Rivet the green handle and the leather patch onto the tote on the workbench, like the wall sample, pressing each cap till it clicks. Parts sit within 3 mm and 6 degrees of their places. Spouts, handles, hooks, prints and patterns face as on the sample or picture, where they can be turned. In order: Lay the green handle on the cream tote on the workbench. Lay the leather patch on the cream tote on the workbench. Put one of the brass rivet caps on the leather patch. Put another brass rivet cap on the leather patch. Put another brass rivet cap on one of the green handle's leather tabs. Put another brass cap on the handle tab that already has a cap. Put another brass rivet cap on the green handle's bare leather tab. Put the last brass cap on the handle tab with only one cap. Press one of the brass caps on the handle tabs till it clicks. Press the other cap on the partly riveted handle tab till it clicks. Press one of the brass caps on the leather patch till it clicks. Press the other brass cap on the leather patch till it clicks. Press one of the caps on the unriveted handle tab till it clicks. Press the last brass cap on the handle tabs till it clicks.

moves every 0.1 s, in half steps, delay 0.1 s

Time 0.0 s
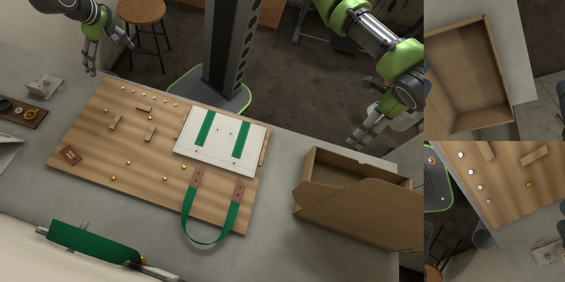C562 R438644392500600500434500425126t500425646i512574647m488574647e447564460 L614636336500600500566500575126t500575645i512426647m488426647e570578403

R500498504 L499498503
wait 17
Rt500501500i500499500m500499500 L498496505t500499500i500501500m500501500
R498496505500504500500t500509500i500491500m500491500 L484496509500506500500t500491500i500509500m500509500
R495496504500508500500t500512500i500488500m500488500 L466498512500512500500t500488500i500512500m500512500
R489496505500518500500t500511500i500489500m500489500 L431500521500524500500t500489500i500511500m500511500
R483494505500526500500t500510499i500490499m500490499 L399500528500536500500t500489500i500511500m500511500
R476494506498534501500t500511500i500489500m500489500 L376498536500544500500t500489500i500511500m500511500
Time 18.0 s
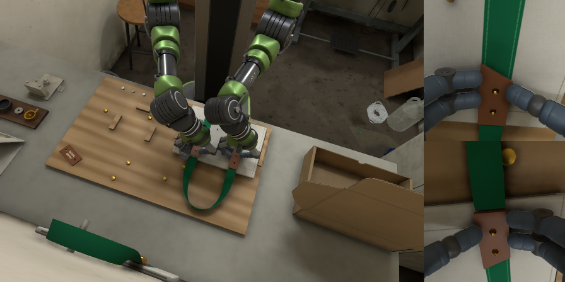C562 R503692339500600502405499531021t500481628i512519631m488519631e475637429 L536692337500600500595500469021t500519629i512481630m488481630e561633418

hold
Rt500508496i500493497m500494497 Lt500492496i500506497m500506497
Rt500503499i500498499m500498499 Lt500497499i500502499m500502499
Rt500499500i500501500m500501500 Lt500501500i500499500m500499500
Rt500498500i500502500m500502500 Lt500502500i500498500m500498500
Rt500496500i500504500m500504500 Lt500504500i500496500m500496500
Rt500494500i500505500m500505500 Lt500505500i500495500m500495500
Rt500489501i500508500m500508500 Lt500510501i500493500m500493500
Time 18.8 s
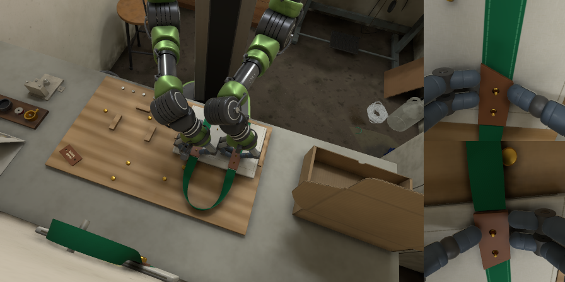C562 R503692339500600502405499531026t500479628i512522631m488522631e475637429 L536692337500600500595500469026t500521628i512478631m488478631e561633418

Rt500491501 Lt500509501i500494500m500494500
Rt500495501 Lt500505501
Rt500499501
R499496502 L501496502
R499484502 L501484502
R499470502 L501470502
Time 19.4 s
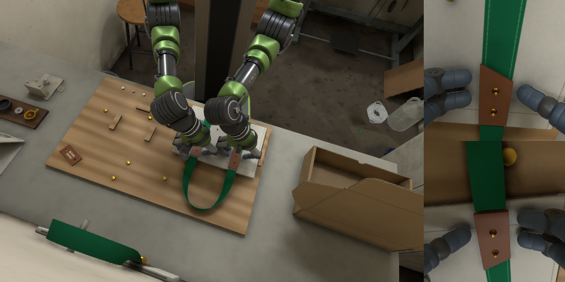C562 R503693339500600502405499531042t500470629i512529631m488529631e475637429 L536692337500600500595500469041t500530630i512472631m488472631e561633418

R501458502 L499460502
R502456501 L499458502
R501468502 L499470502
hold
L502494501
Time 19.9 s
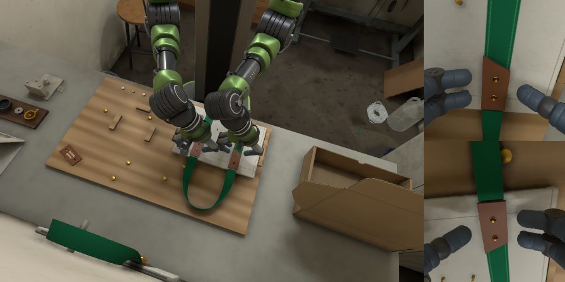C562 R503686339500600501405499531041t500470629i512529631m488529631e475637429 L536685337499600500595500469041t500530630i512472631m488472631e561633418

hold
hold
hold
R496498499501494502500t500497500i500503500m500503500 L501498502
R492498498501488504500
R485496494503480511500 L503498503
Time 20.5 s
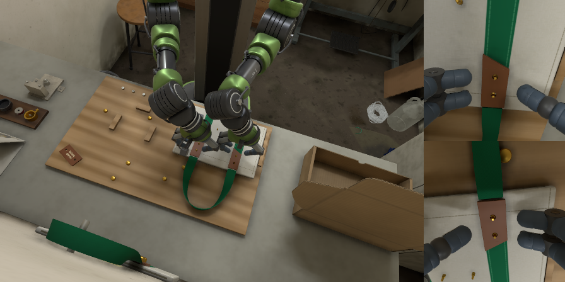C562 R503685339500600502405499530042t500470629i512529631m488529631e475637429 L536685337500600500595500469041t500530630i512472631m488472631e561633418

R478494490504472518500 L505498503
R472494488503464521500 L507496504500502500500
R471492486502460523500 L509496505
R468494487501458525500 L511494505500504500500
R468492487500458525500 L511494505
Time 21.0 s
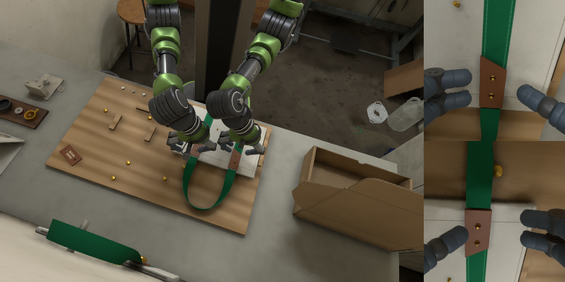C562 R498684337487599502401487510047t500467629i512531631m488531631e476634423 L537685337500600500595500468041t500530630i512472631m488472631e562633418

R468494489500456525500 L513494506498504499500
R466492489498456524500 L514494508
R466494489496456522500 L518492509500504500500
R465494491494456521500 L520492510500506500500
R465494491493456519500 L523490508500506500500
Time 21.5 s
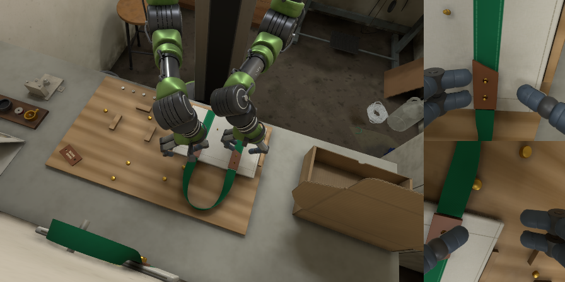C562 R490683333471595495407470479047t500467629i512531631m488532631e477632418 L540684338500600500594500466041t500530630i512472631m488472631e564635421

R465494493493456519500 L523490508500506500500
R465496493491456516500 L525490509500506500500
R462496494491454516500 L526490511500506500500
R462496494492454514500 L526490511500508500500
R462496494490454514500 L526490511
